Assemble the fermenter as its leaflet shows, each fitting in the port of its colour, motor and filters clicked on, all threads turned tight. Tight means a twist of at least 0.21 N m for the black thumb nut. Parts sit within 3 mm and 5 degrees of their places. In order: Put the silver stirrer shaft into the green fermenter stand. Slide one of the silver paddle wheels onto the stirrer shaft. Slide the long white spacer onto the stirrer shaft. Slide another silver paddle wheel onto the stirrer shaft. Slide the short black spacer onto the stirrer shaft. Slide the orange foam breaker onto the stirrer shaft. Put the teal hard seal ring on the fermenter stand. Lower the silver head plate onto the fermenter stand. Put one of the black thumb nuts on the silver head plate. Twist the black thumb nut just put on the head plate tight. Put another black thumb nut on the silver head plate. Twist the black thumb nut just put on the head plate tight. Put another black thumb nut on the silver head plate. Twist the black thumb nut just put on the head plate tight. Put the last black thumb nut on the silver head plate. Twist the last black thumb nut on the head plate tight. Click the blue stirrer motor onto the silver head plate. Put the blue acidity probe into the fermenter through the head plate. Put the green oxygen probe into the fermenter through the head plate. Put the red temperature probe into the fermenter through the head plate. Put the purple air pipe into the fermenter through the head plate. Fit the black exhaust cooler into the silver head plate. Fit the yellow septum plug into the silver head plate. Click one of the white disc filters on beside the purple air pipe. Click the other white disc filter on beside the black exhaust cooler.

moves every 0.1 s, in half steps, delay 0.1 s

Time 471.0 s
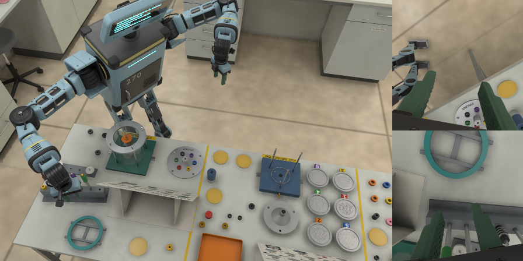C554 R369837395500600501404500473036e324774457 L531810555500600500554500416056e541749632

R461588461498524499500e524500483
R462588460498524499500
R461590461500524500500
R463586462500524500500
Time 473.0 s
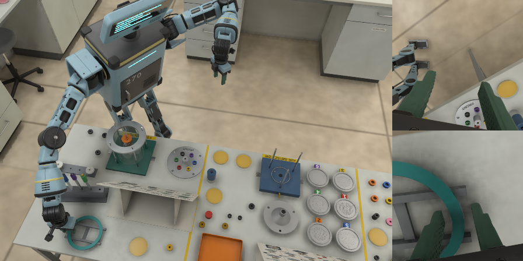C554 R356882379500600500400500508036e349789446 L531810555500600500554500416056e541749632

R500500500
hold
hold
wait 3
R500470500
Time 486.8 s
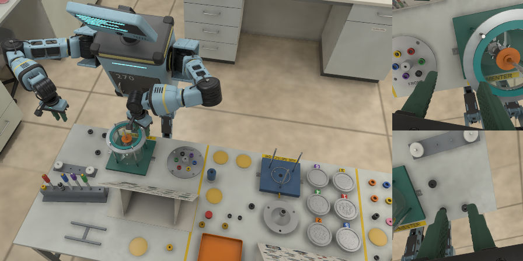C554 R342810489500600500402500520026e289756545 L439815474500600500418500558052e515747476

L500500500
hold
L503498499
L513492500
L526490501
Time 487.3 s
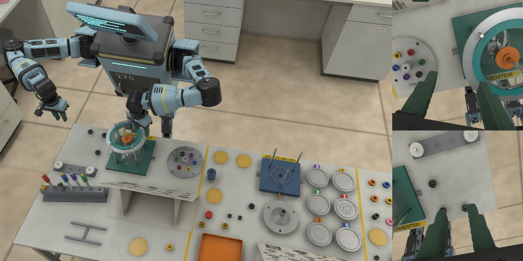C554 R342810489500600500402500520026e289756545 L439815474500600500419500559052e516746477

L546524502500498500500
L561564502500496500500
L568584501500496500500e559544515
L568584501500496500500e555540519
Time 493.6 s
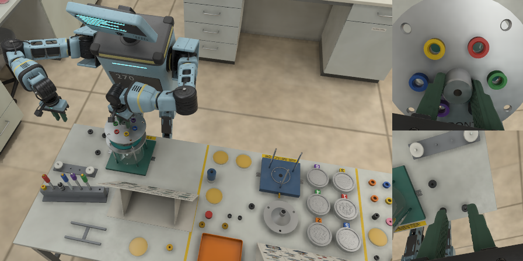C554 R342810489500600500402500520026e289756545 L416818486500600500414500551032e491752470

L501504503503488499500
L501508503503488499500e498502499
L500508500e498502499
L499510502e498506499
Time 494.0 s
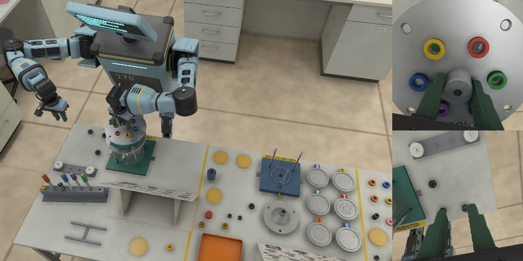C554 R342810489500600500402500520026e289756545 L416822487501600502411500545032e490754470

L499510502e498506499
L501514503e498506499
L502518501e499510497
L504526500e497514496
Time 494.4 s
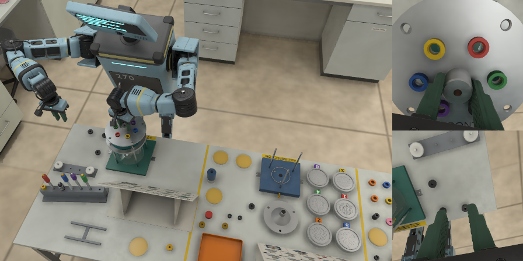C554 R342810489500600500402500520026e289756545 L416824487499600501411499545032e490755469

L506534501e495520496
L506544501e491522496
L505548503e492526494
L508552502e492528494
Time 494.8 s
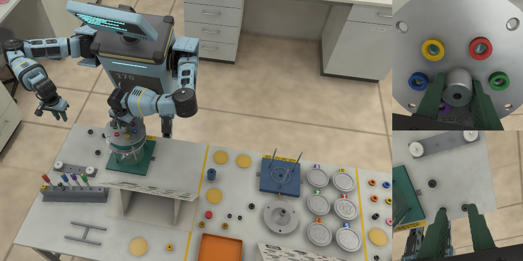C554 R342810489500600500402500520026e289756545 L415825486497600500411497545032e491756469

L510558502e487530494
R500502496500500500500 L500502496500500500500
R499500497
L499502497500500500500
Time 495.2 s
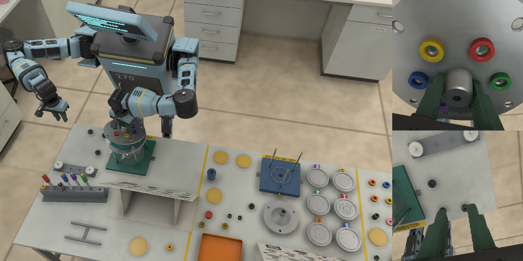C554 R342811489500600501402500520026e289757545 L415826486497600501411497545033e491757469

hold
hold
L500484500506500496500
L498476499512500493500
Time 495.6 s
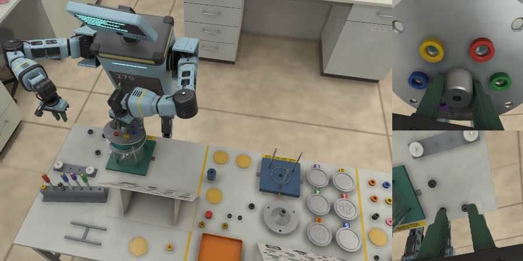C554 R342811489500600501402500520026e289756545 L415826486499600503411497545033e491757469

L496474500519500489500
L496478505522498486500
L495484506522498486500
L496486503520500490500
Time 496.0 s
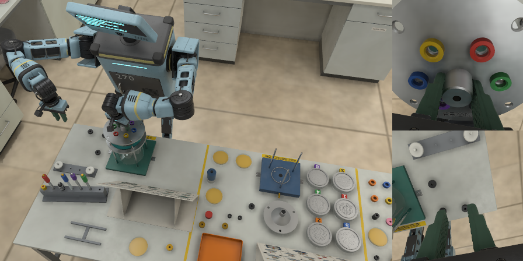C554 R342811489500600500402500520026e289756545 L414823487509598518410500544033e486759469

L497488501515500492500
L500490500509500495500
hold
hold
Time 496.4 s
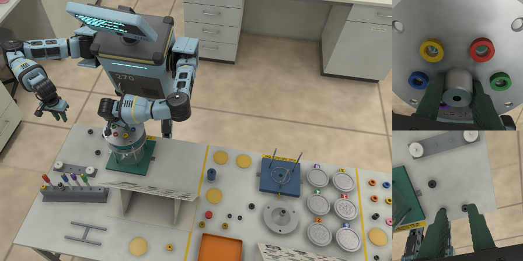C554 R342811489500600500402500520026e289756545 L414823487512596526410500544033e484761468

hold
hold
L498498499501498498500
L499504502
L499508502
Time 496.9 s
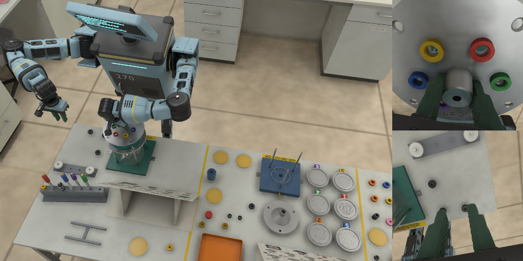C554 R342811489500600500402500520026e289756545 L414824487513596526410500543033e484761468

L500506500
L500504500e497500501
L500504500e497500501
Le497498501
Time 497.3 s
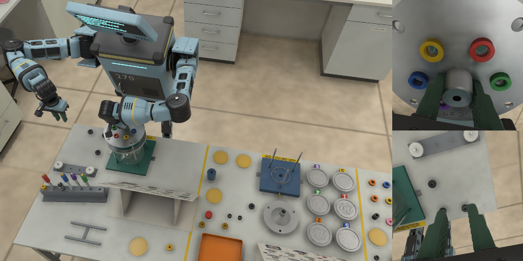C554 R342811489500600500402500520026e289756545 L414826487513596526410500543033e484763468

hold
hold
hold
hold
L500504500
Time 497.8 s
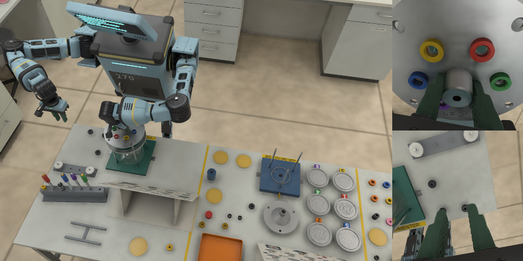C554 R342811489500600501402500520026e289756545 L414827487513596526410500543033e484763468

L500516500
L500518500
L498512499
L498510499
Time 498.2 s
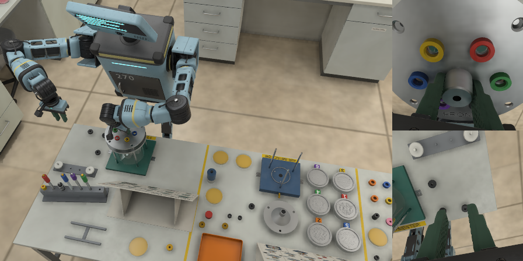C554 R342811489500600501402500520026e289756545 L414832487513596526410500543033e483766468

L500512500
L500512500
L500508500
L500500500
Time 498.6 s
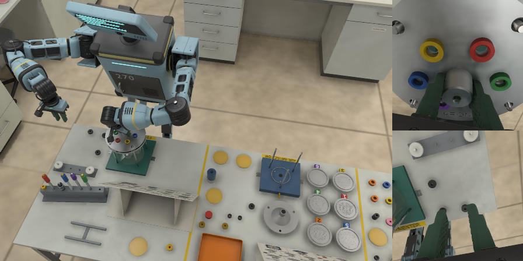C554 R342811489500600501402500520026e289756545 L414836487513596526410500543033e483768468

hold
hold
hold
L501506503500500500512
hold
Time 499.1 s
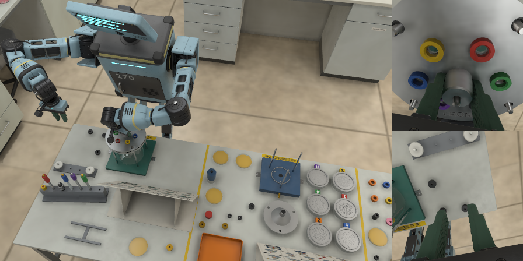C554 R342811489500600501402500520026e289756545 L414836487512596526410500544035e483768468

hold
hold
hold
hold
R509516500500490500522 L504490497491500505500
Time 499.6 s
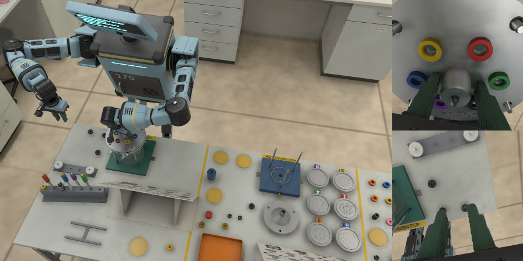C554 R342811489500600501402500520026e289756545 L414836487512596526410500544044e483768468

R516536499500478500500 L503472495480500508500e514462502
R522552500500470500500 L499454493474500512500e517446506
R524560500500464500500 L502444492472498513500
R526564501500462500500 L527446484474496512500
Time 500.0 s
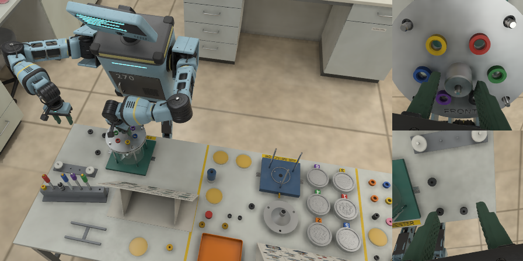C554 R345820489500600501400500502048e290759541 L414829486505599511410500544045e487758469

R528566502500462500500 L559454475480494508500
R529564500498462499500 L582466468491492505500
R527564499498462499500 L593476467497490501500
R526566501500462500500e515520469 L596482466501488498500e601494526
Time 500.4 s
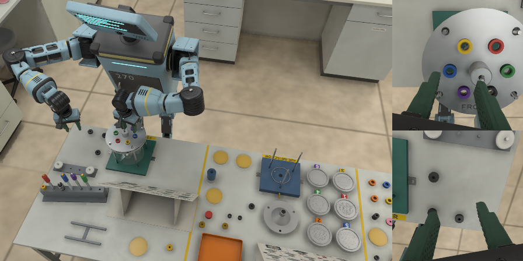C554 R351834489500600501404500473048e293765535 L427820480499600500408499539045e507754472

R526566501500462500500e517520468 L599482465501488498500e600494532
R527564499498462499500e517524468 L599482465500490500500e599500538
R527564499498462499500 L598482467500490500500e592504544
R527562499498462499500 L598482467501490498500
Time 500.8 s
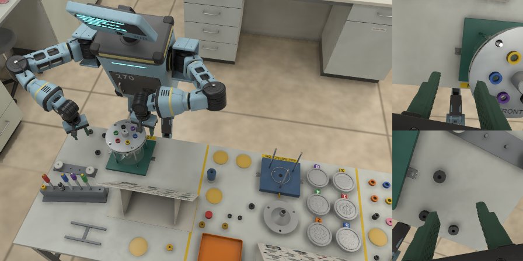C554 R357849489500600501415500447048e297771528 L449816472499600500405499531045e528754480

R526564501500462500500 L599480465501490498500
R526568501500464500500 L595484468501490498500
R526566501498464499500 L588484469500490500500
R526562501498462499500 L569486475500492500500
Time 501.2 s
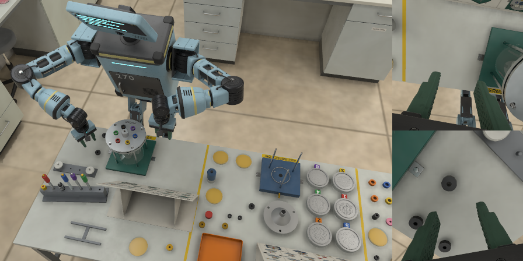C554 R362861489500600501431501427048e301776523 L467813466500600500403500524045e541756488

R526558501500464500500 L548490483498494499500e528498529
R520548500500472500500 L524496491e513496515
R513534500500482500500 L508498497
R506516501500490500500 L500500500501500498500
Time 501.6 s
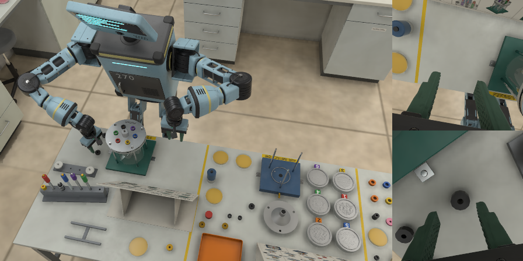C554 R368874489500600501452501412048e306783517 L479811462499600499402500520045e549757495

hold
R500500500
hold
R498502499
R494516495
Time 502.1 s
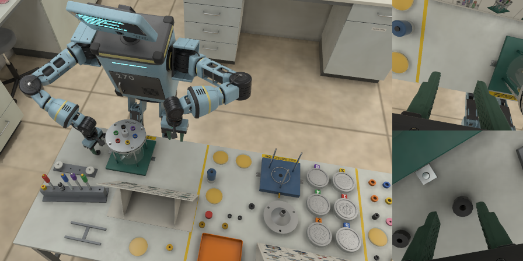C554 R368876489500600501456501410048e307784516 L479811462500600500402500520045e549757495

R488532492
R492536494500502500500
R496532498e507514494
R500518500
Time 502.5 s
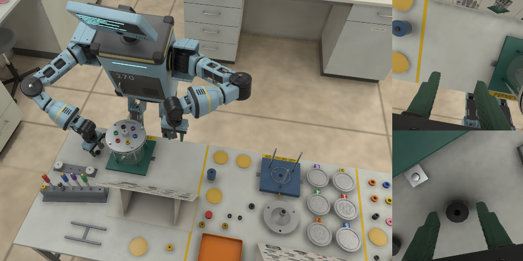C554 R367882488500600501455501410048e308788516 L479811462500600500402500520045e548757495

hold
hold
R500500500498500499460
R500500500500500500460
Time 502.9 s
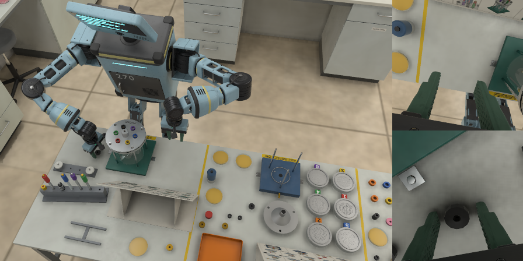C554 R367884488500600501455501410048e309788516 L479811462500600500402500520045e549758495

R500500500500500500460
hold
hold
hold
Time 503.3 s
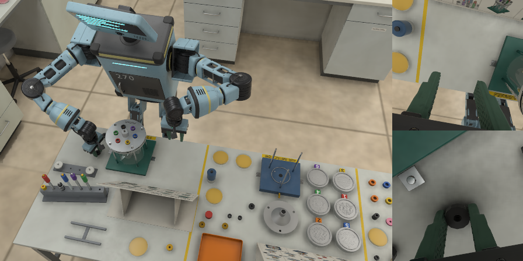C554 R367884488500600500456500410028e308788516 L479811462500600500402500520045e549758495

R502470501500498500500
R504438502500496500500
R509412504500488500500
R516402508502480501500e494440499
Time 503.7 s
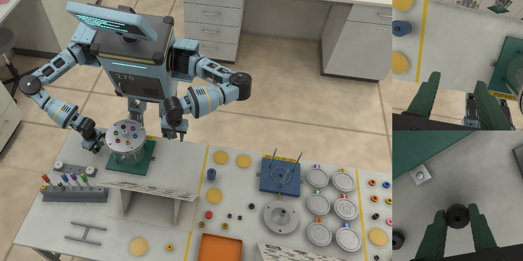C554 R367875488500600500458500409028e307785517 L479811462500600500402500520045e549758495

R521394508502476501500e496434498
R524394509500472500500e500438500
R525402512500468500500e503444499
R529412514500464500500e509448495 L500500500
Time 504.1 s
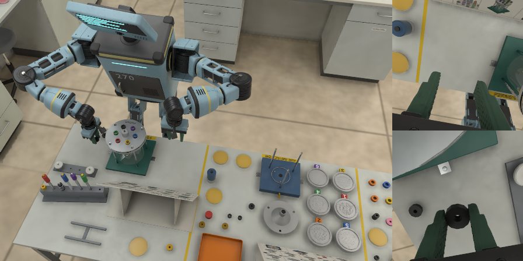C554 R372852490500600500476499403028e306771517 L479811462500600500402500520045e549758495

R530422516502462501500
R533426515500462500500
R533442515500464500500
R531454515500462500500
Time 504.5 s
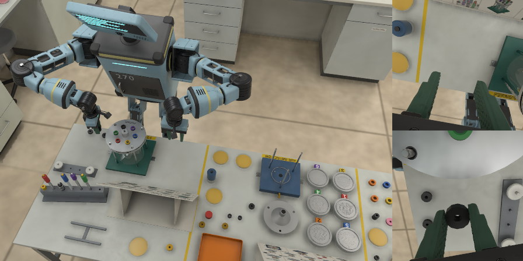C554 R379834494499600500508500400028e309760515 L479811462500600500402500520045e549758495

R531468515500462500500
R533478515500462500500
R533486515501464498500e523488484
R531492515501464498500e523488484
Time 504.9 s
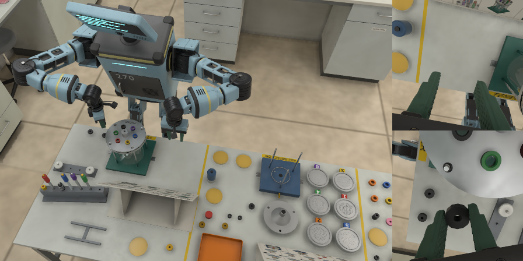C554 R386829497499600500536500407028e313756512 L479811462500600500402500520045e549758495

R531496515500462500500
R531498515500462500500
R533498515500464500500
R533500515500464500500
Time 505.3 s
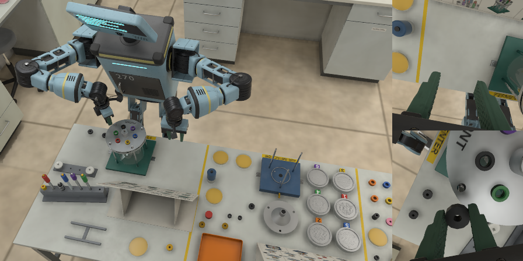C554 R393828501499600500561500421028e319756508 L479811462500600500402500520045e549758495

R531500515501464498500
R527498513501466498500
R521498512500474500500
R514500509500482500500
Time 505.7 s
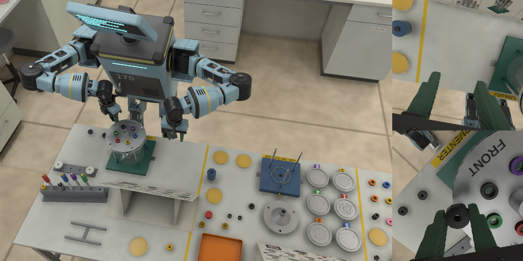C554 R399828503499600500578500438028e324756505 L479811462500600500402500520045e549758495

hold
R502500501
hold
hold
R494510490498500499500
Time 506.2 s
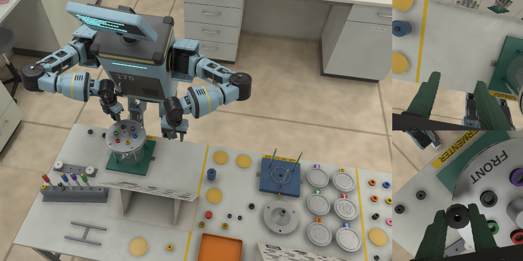C554 R400828504500600500581500441028e325756504 L479811462500600500402500520045e549758495

R487520481497500501500
R489524481
R494522490e500506500
R497518496
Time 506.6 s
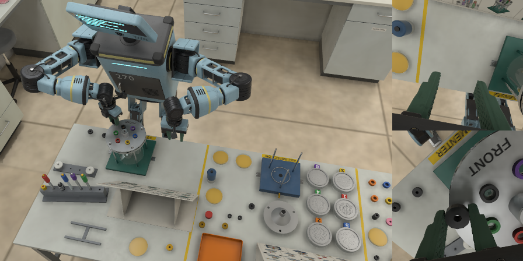C554 R398832501499600499581500441028e324758504 L479811462500600500402500520045e549758495

R500514500
R500510500
hold
hold
R500502500500542500500
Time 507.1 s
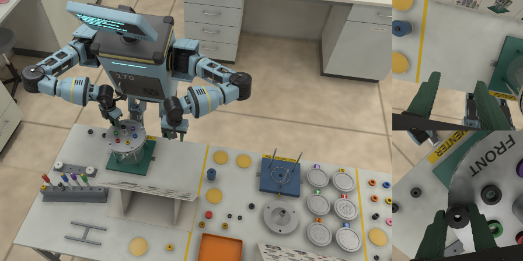C554 R398834501499600499581500441028e324759504 L479811462500600500402500520045e549758495

R501502498500584500500
R501500498500598500500e503496499
R501500498500600500500
R501500498500602500500
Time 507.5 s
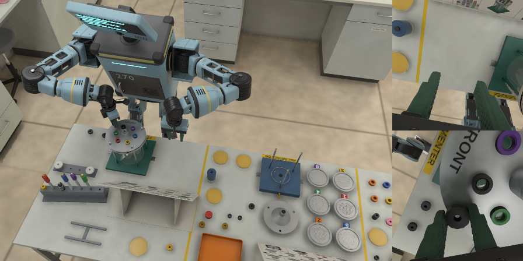C554 R398834501499600499544500410028e324759504 L479811462500600500402500520045e549758495

R501500498500600500500e500498500
R501500498500602500500
R501500498501600498500e499496502
R501500498501600498500
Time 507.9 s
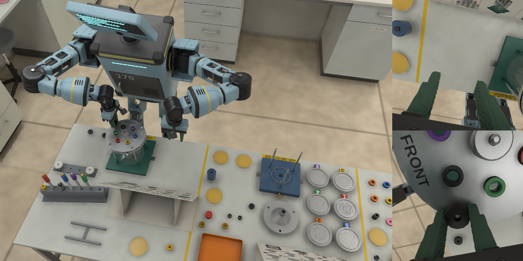C554 R398834501499600499461499408028e324759504 L479811462500600500402500520045e549758495

R501500498501602498500
R501500498501600498500e502496501
R501500498501600498500
R501500498501600498500
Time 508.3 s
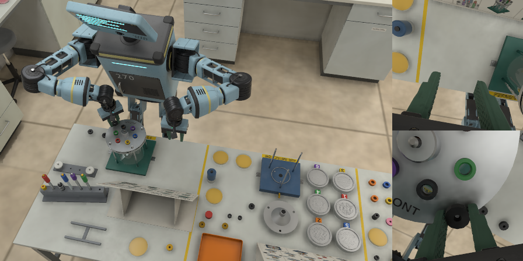C554 R398834501499600500409499459028e324758504 L479811462500600500402500520045e549758495

R501500498501602498500
R501500498501600498500e499496502
R501500498501600498500
R501500498501600498500
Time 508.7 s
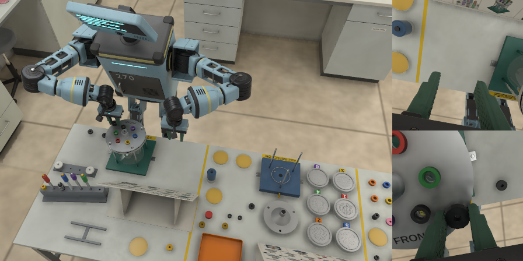C554 R398834501499600500406499533028e324758504 L479811462500600500402500520045e549758495

R501500498501600498500e499496502
R501500498500600500500
R501500498500594500500
R501500498498558499500
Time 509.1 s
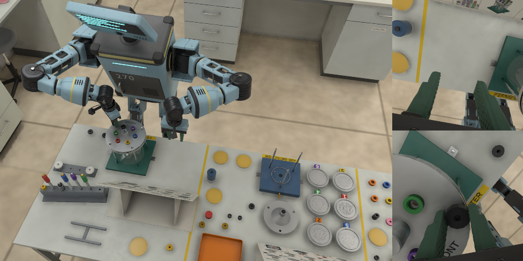C554 R398834501500600500454500589028e324757504 L479811462500600500402500520045e549758495

R501500498498522499500
hold
hold
R501496498500498500514
